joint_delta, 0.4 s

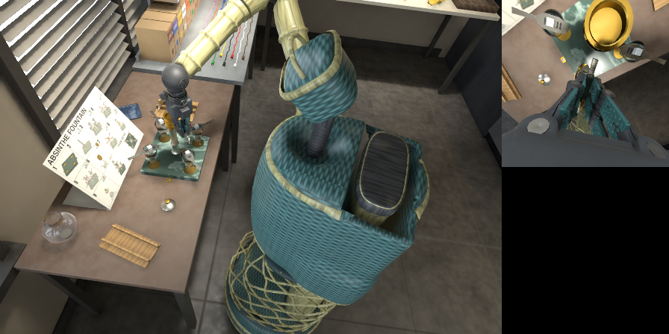R joints 139 37 50 128 119 64 99, 549 -103 1013, 0 1 -100, -48 -88 -1, 11. Torso joints 571. Base. Camera 34 593 1869, 19 -59 -78, -92 -39 7

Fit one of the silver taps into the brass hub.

R493498492504487487506489 B500500500
